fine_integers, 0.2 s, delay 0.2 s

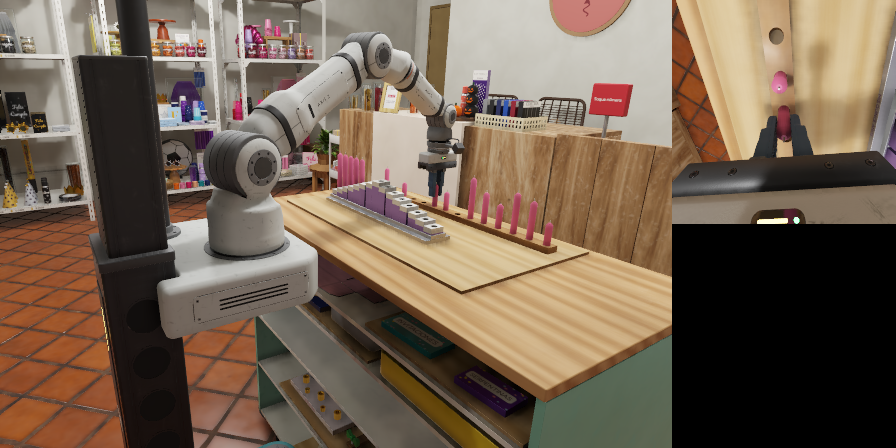R 726 183 68, 0 0 -100, -100 1 0, 15. Base. Camera -245 -820 409, 50 81 -31, 85 -52 1
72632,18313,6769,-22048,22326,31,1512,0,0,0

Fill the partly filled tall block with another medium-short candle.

71001,19111,13098,-21751,22615,32,916,4,1,-1
